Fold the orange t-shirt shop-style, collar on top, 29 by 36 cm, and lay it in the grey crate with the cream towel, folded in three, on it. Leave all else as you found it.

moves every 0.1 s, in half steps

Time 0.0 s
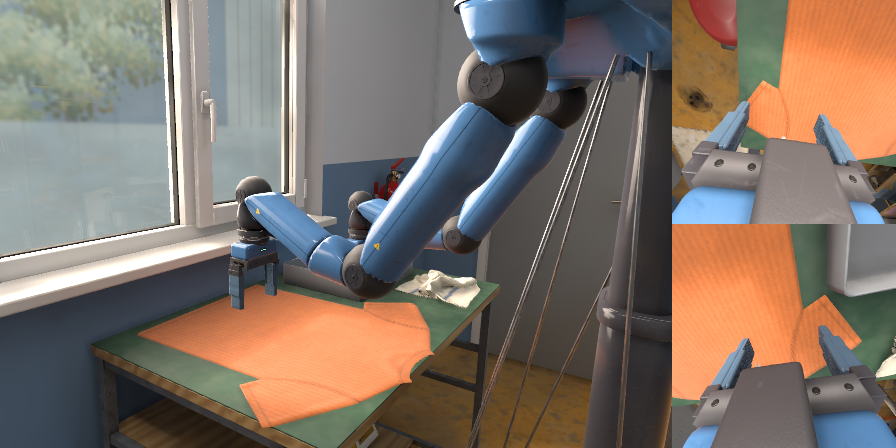C511 R518608589500600500555500583094e578559536 L456590497500600500555500583094e515557448

hold
R505500493
R517504486
R530508477
R541510466
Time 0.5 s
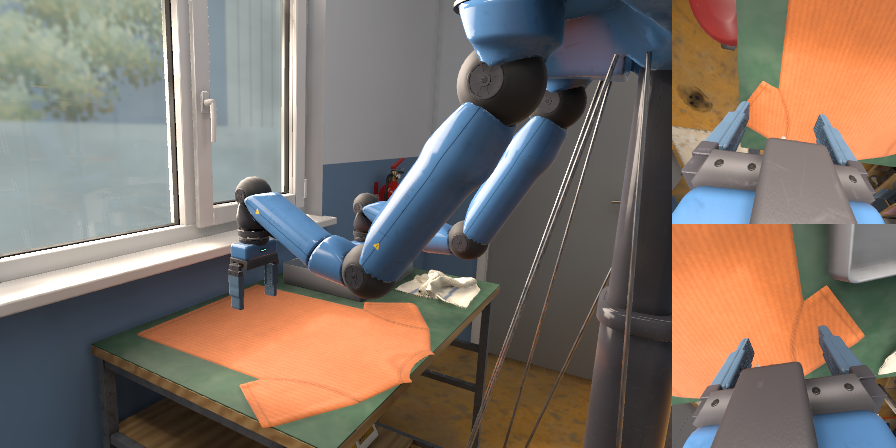C511 R523610585500600500555500583094e581562533 L456590497500600500555500583094e515557448

R554512455
R565516447
R569518443
R569518443
R569518443
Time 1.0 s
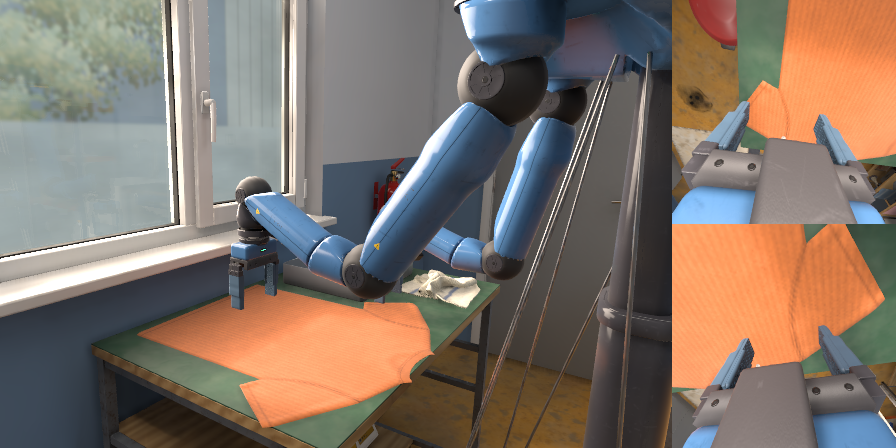C511 R541614570500600500555500583094e598570519 L456590497500600500555500583094e515557448

R571518443
R571518443
R569518443
R569518445
R569518445
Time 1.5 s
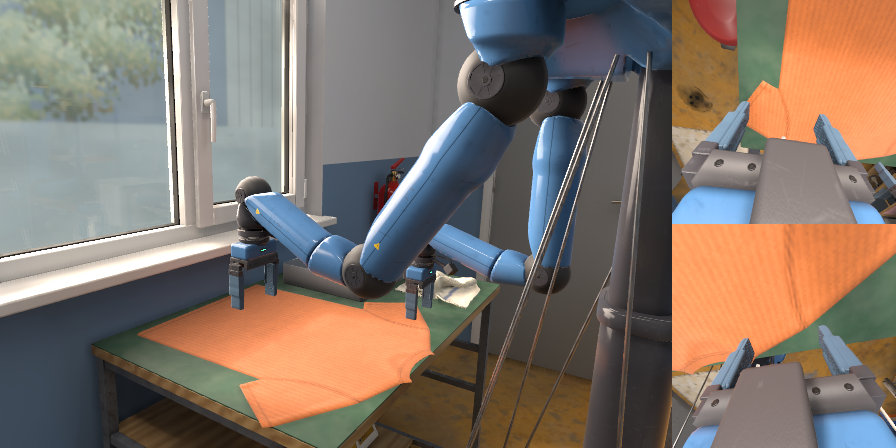C511 R560619554500600500556500583094e616572502 L456590497500600500555500583094e515557448

R569518443
R569518441
R565518445
R556514454
R543510466
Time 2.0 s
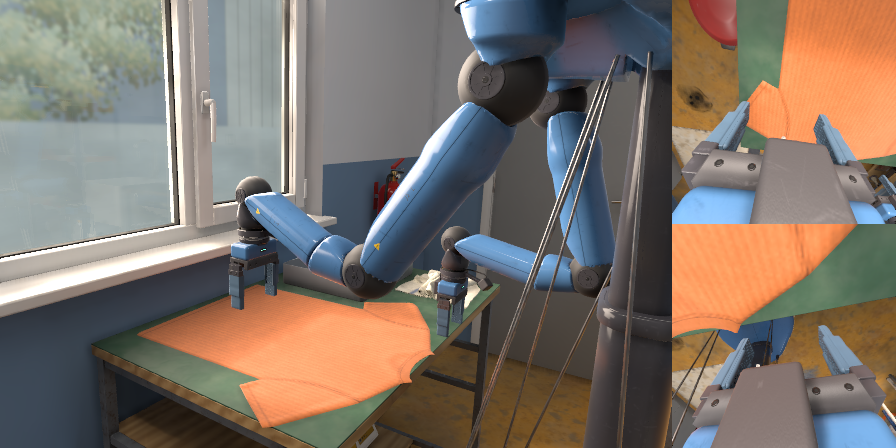C511 R577623540500600500555500583094e634568486 L456590497500600500555500583094e515557448

R530508475
R517506486
R508502495
hold
hold
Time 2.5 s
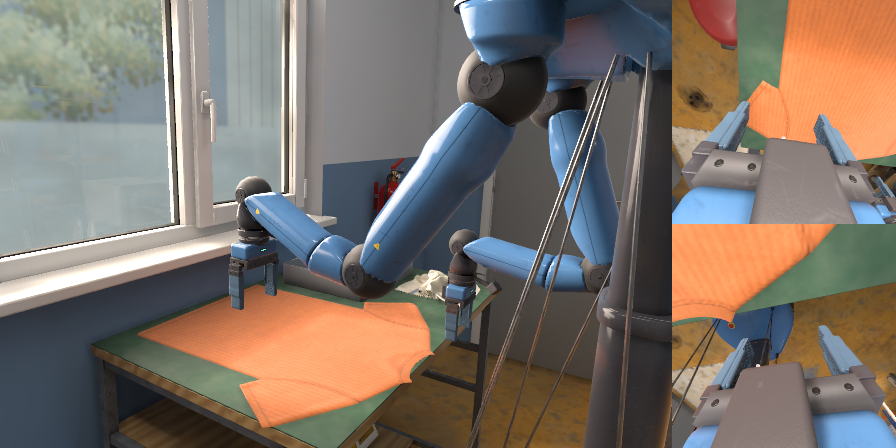C511 R580624537500600500555500583094e637565481 L456590497500600500555500583094e515557448

R493492511500502502462 L506498503502500500462
R486484523502504504500 L513498507502502502500
R480476538505506506500 L521498510502502502500
R475468551507508507500 L528498515504504502500
R470458565509512509500 L536496519506504503500
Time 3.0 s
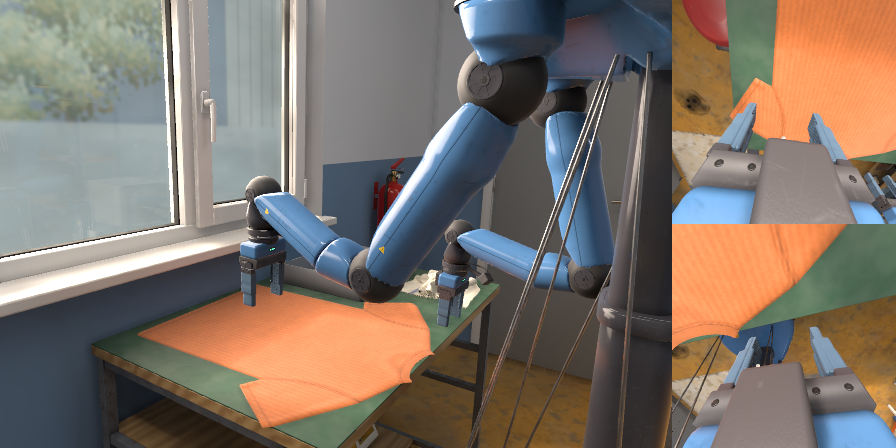C511 R575618547495600504560500580064e632568484 L462590500498600503557498582068e517559448

R469452575509514511500 L540494520506504503500
R471450579509512511500 L542494522506506501500
R477448579511512511500 L542494522506506501500
R483448576511514511500 L544494520506504503500
R489450573509514511500 L544492522506504503500
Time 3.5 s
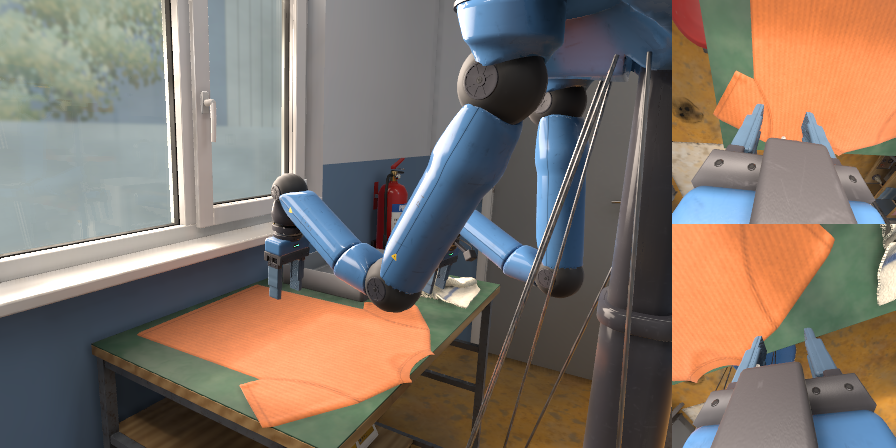C511 R569604569485598515570500571056e620571495 L473588505495599509561495579056e525562446

R497450573509514509500 L544494522506504501500
R503448574511516507500 L542494522506506501500
R505448574511518507500 L542494522506506503500
R507448576511518505500 L542496522508504503500
R509448577509518505500 L544494522508504501500
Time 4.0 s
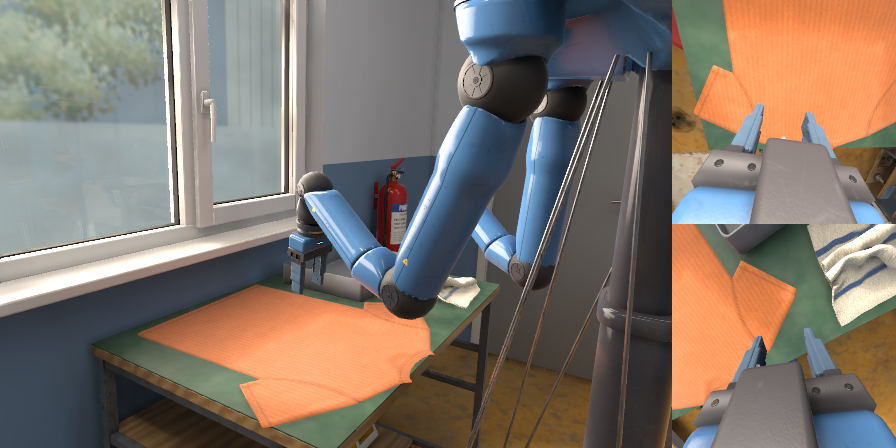C511 R570590590482595526580499559056e611572509 L485587512494598516565492576056e531565445

R511448577509518505500 L544494522506506501500
R516448579511518505500 L542494522506506503500
R520448578511516505500 L542494522506504503500
R524450578509516505500 L542494520506504503500
R526448580509518505500 L542494522506506503500
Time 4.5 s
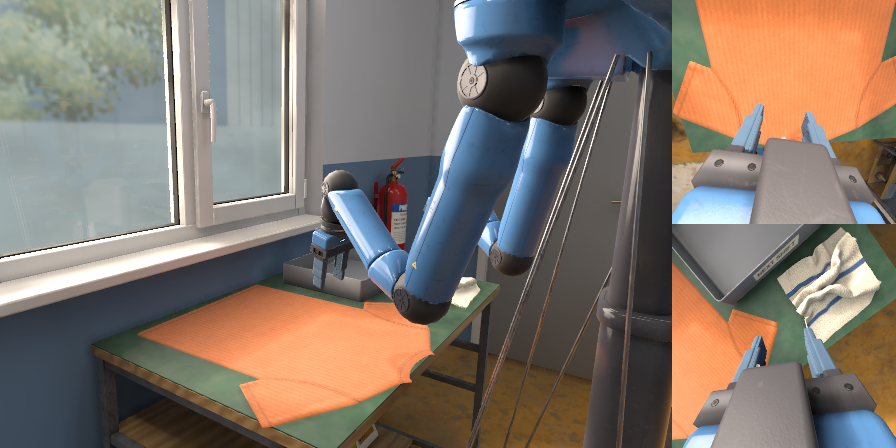C511 R575576612482591537589499545056e606569526 L497585518491597522569490572056e537566444

R530448580511518505500 L542494522508506501500
R534448577510518503500 L542494522508506501500
R533454567508516503500 L538496518506504501500
R529462555506512503500 L532496515504502502500
R524472542506510503500 L523496512504502502500
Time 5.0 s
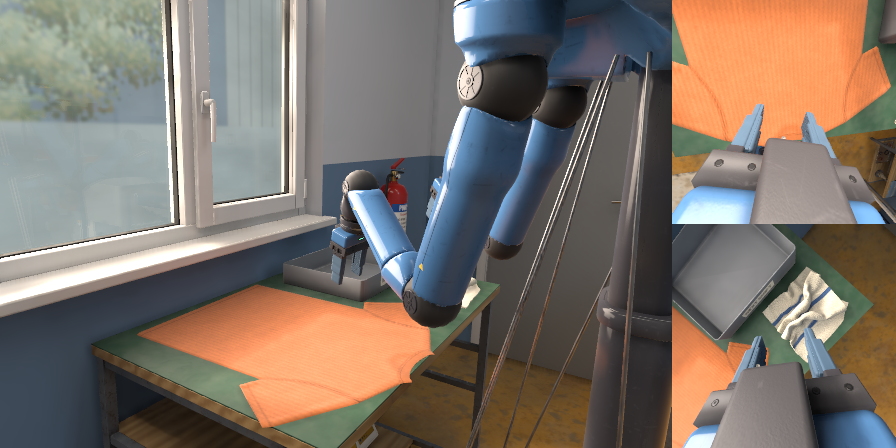C511 R584564630485588546595500532056e605564542 L507584523490595528572487569056e541567443

R517480529 L515498509502502502500
R509488513502504500500 L506498501
R502496504502502500500 L502498500
hold
hold
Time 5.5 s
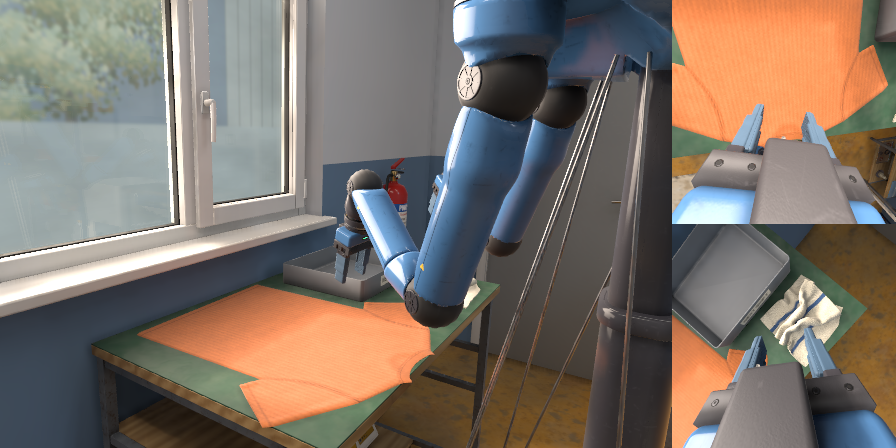C511 R585562633485587548596500530056e605563545 L509584524490595529572487568056e542567443

hold
B502494500
B507483500
B512472500
B516462500
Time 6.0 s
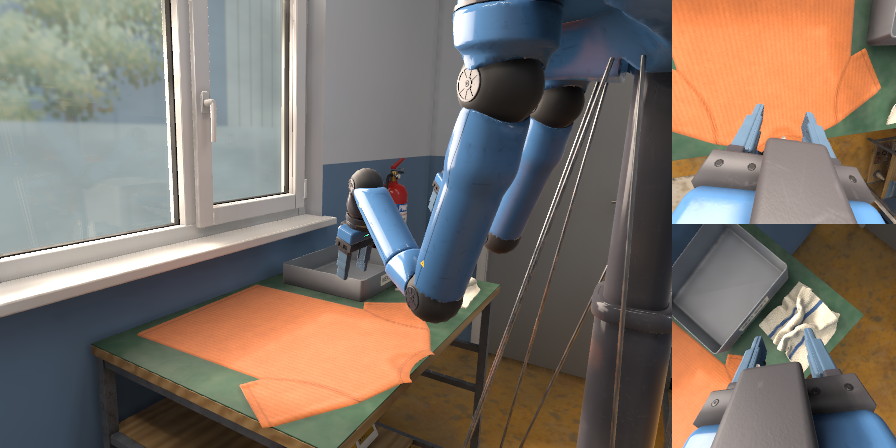C511 R587561641485586548596500530056e607563552 L510583532490595529572486568056e543567450

B519453500
B521447501
B523443501
B523442500
B523443500
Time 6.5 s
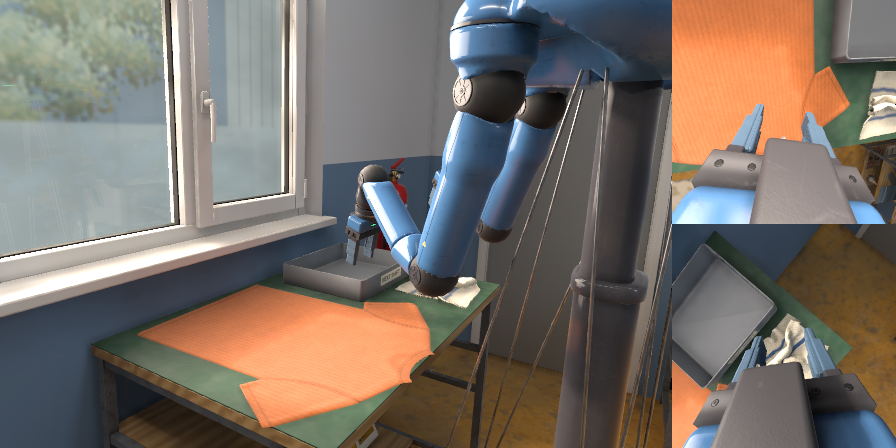C511 R594562674485587548595500530056e613563583 L517584565490595529572487568056e550567481

B522447501
L500500498 B520452501
B516460500
B512469500
B508480500
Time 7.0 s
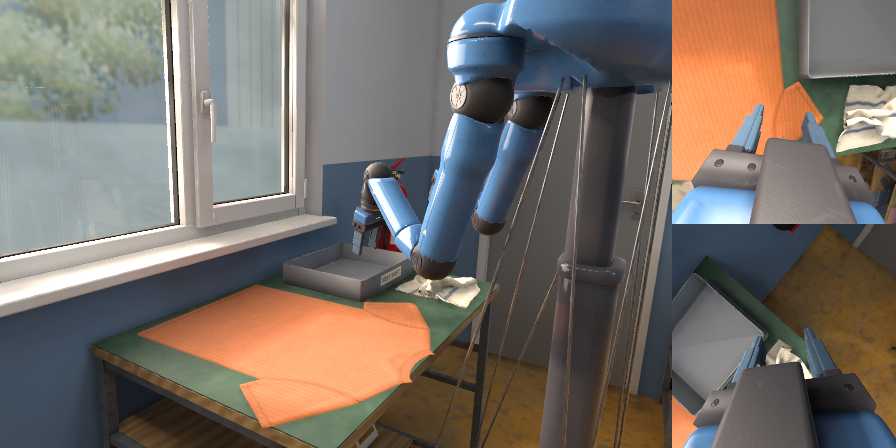C511 R598563699485587547595500530056e618563609 L522584590490595528572487568056e555567507

hold
hold
hold
hold
hold
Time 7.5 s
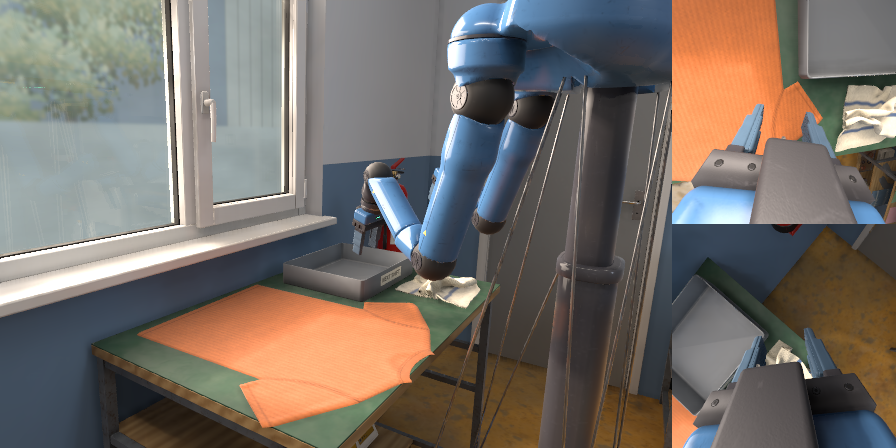C511 R598561698485587548595500530056e619563611 L522583588490595529572487568056e555567508

hold
hold
hold
hold
hold
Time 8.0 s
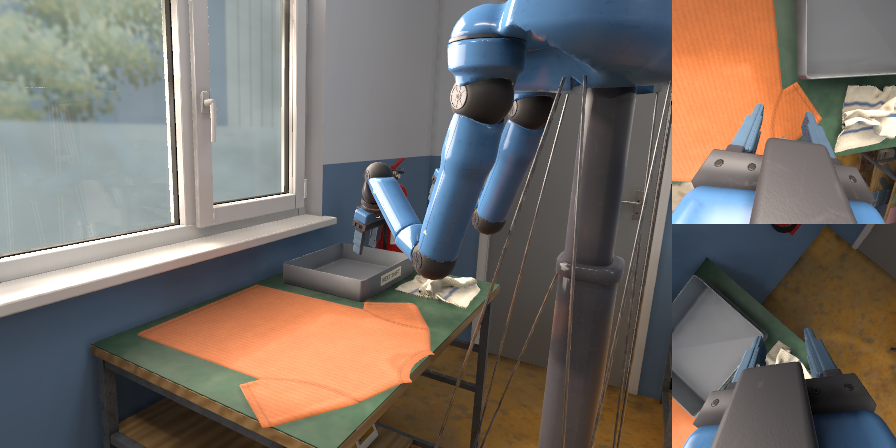C511 R598562699485587548595500530056e619563611 L522584589490595529572487568056e555567509

R500506500e500506500 L500506500e500506500
R500520502e500520500 L500520502e500520500
R500534502e500534500 L500532502e500534500
R500544500e500542498 L500544500e500542498
R500552498e501546494 L500552500e502544496
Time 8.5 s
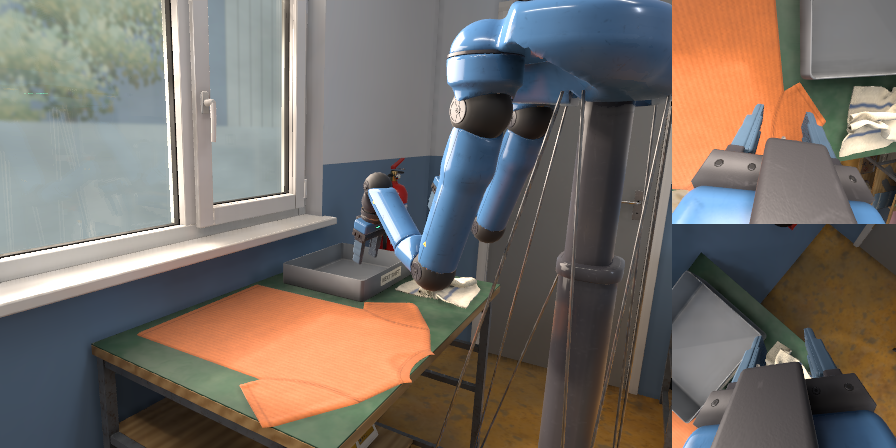C511 R598570699485587547595500530056e619569611 L522592590490595529572487568056e555574508

R500550498e501544494 L500550498e502544496
R500542500e500542498 L500542498e500542498
R500538500e500540502 L500538500e500540500
R500538500e500540502 L500538500e500540500
R500540500e500540500 L500540500e500540500
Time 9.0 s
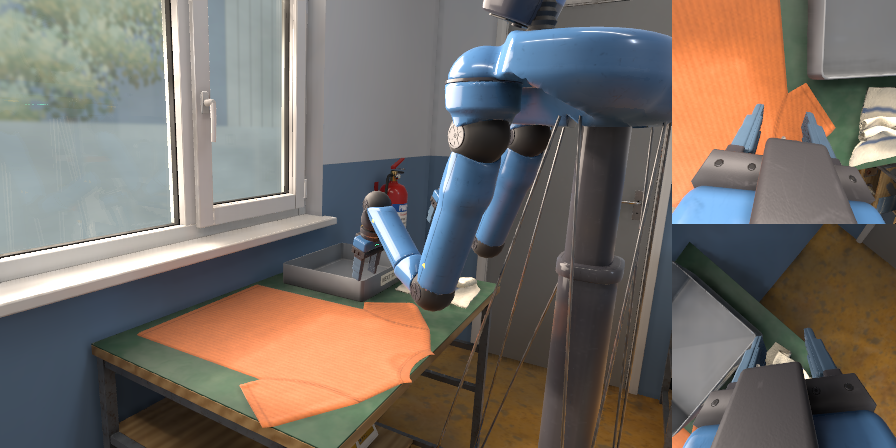C511 R598582699485587548595500530056e619581610 L522604589490595529572487568056e556585508

R500540500e500540500 L500540500e500540500
R502538498e500540502 L502538500e500540500
R502538498e500540502 L502538500e500540500
R500534500e498538504 L500534500e498540502
R500524500e499532508 L500522500e497534506
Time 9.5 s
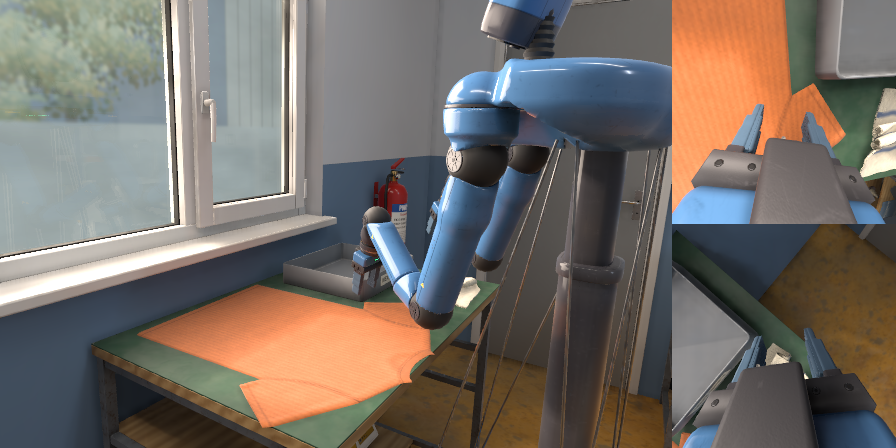C511 R598593699485587548595500530056e619592610 L522615589490595529572487568056e555597508

Re499516506 L500508500e498518504
R500500500
hold
hold
hold
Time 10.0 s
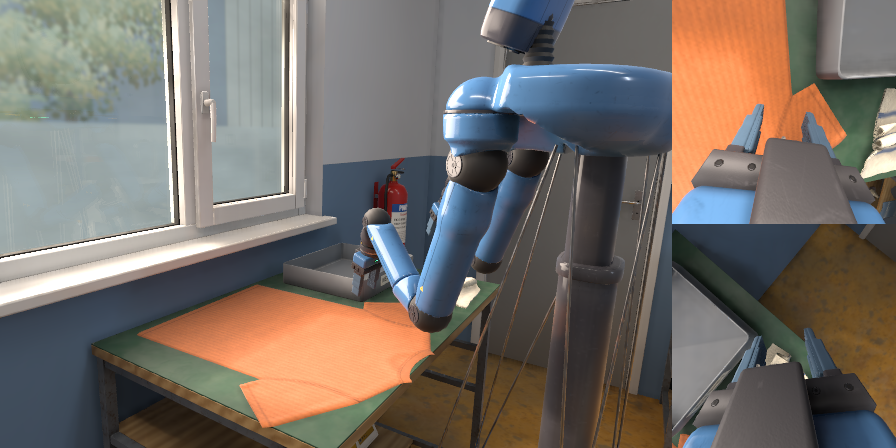C511 R598593699485587548595500530056e619594611 L522615589490595529572487568056e555599509

L513502507498498498500
L528504517496496496500
L545506528492492497500
L558510537489488495500
L568520540487486491500
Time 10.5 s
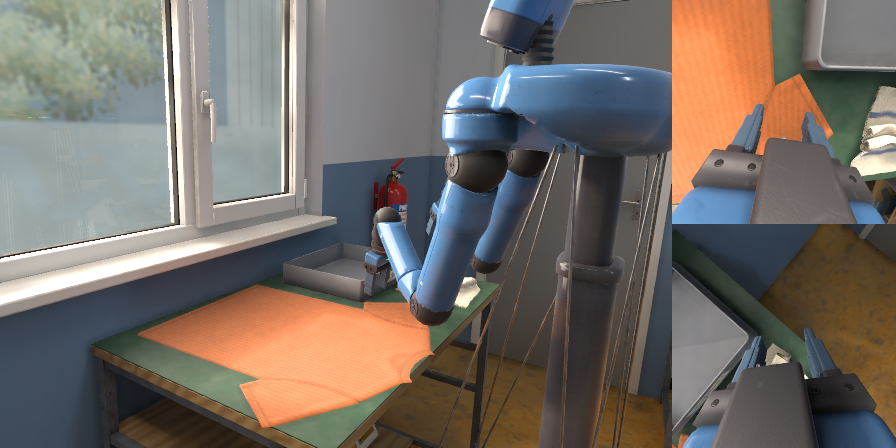C511 R598593699485587548595500530056e619594611 L533617596492597521566489574056e557597514

L574528539485484491500
L572534533485484491500
L563540526485484489500
L552544517485486491500
L541544510485488493500
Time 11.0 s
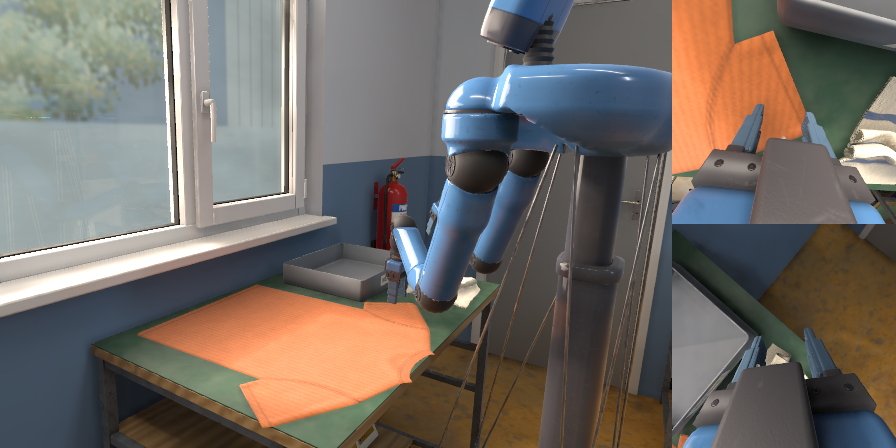C511 R598593699485587548595500530056e619594611 L551628604497600505554497584056e561593524

L528538503487492493500
L516528502493496495500
L508516501498498498500
hold
L500502498
hold
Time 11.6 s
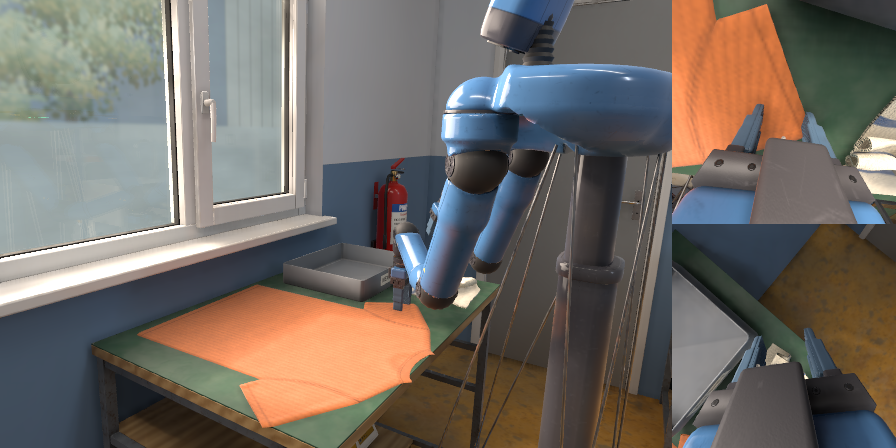C511 R598593699485587548595500530056e619594611 L554633604500600500551500586056e562592526

hold
L500504498
L500508498
L500510498
L500512498498500500500
L500514498
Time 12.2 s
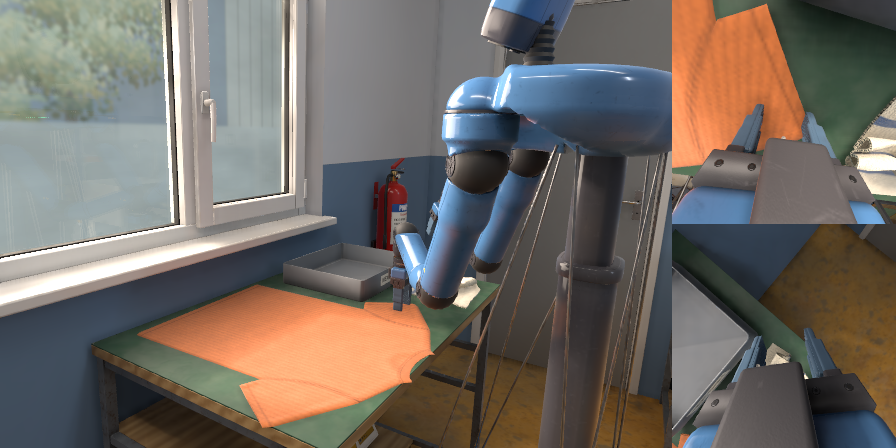C511 R599593698485587548595500530056e619594611 L554633604500600500551500586056e562592527

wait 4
L500510498
L500508498
L500506498
hold
hold
L500506496500500500497
L497506494
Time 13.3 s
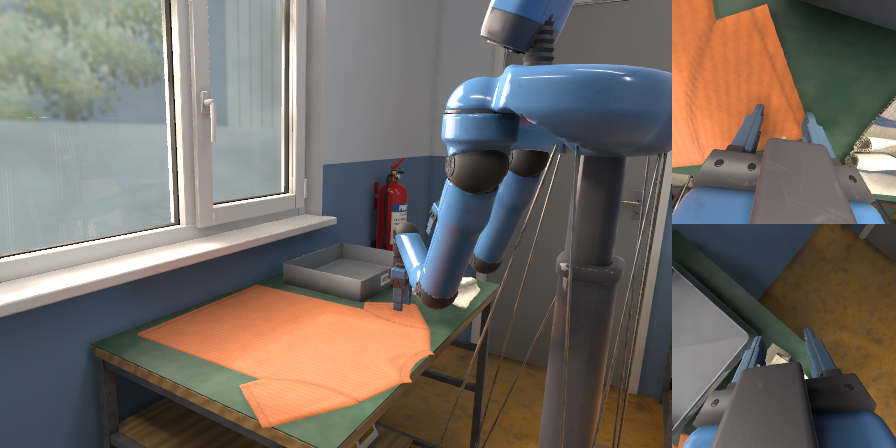C511 R599593699485587548595500530056e619594611 L554633604500600501551500586056e562592526

L495506492498500500500
L495506488498500500496
L492506485498500500497
L490506485
L490506485498500500497
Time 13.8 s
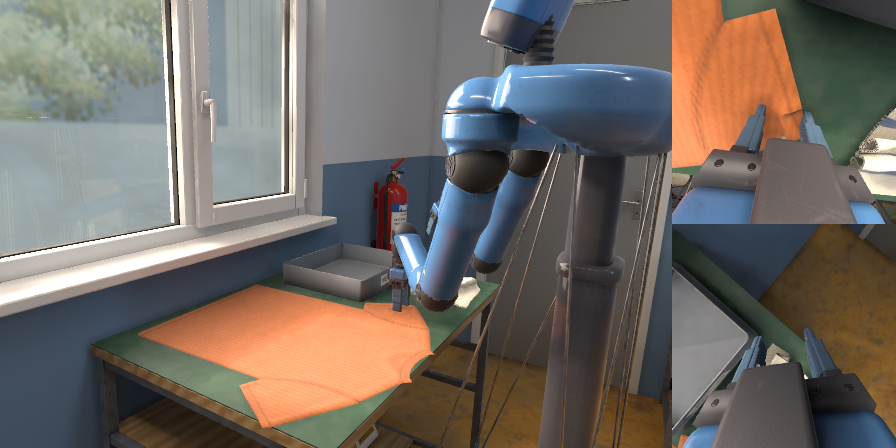C511 R599593699485587548595500530056e619594611 L552633602500600500551500586050e562593525

L492506485
L493506487500500500497
L493506487
L493506489498500500497
L495506492
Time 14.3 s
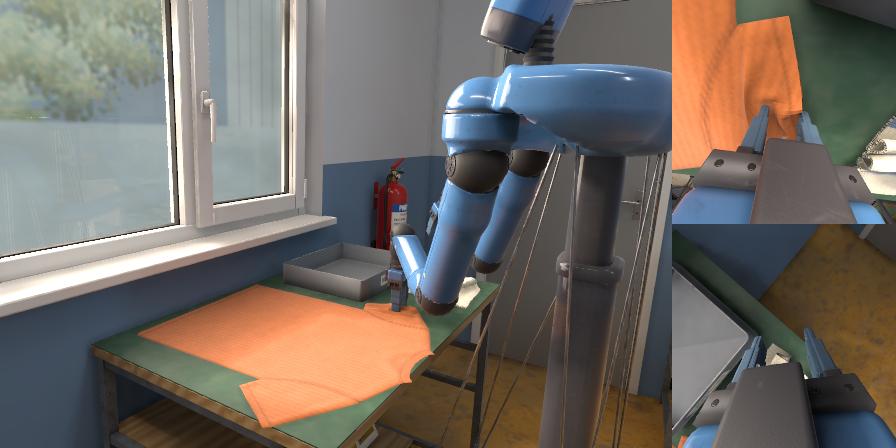C511 R599593699485587548595500530056e619594611 L551633599500600500551500586041e561594522

L497506494498500500497
hold
L498506496500500500497
hold
L498506498498500500497
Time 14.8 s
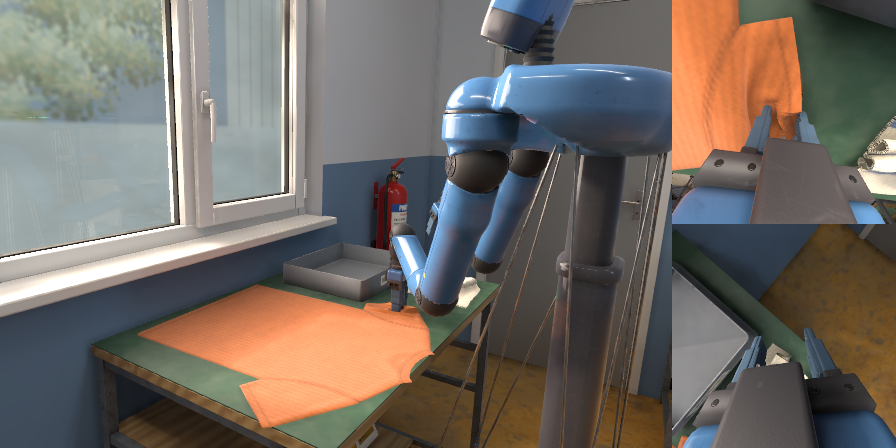C511 R599593699485587548595500530056e619594611 L551633599500600501551499586035e561594522

hold
L500506498498500500497
hold
L500506498500500500497
hold
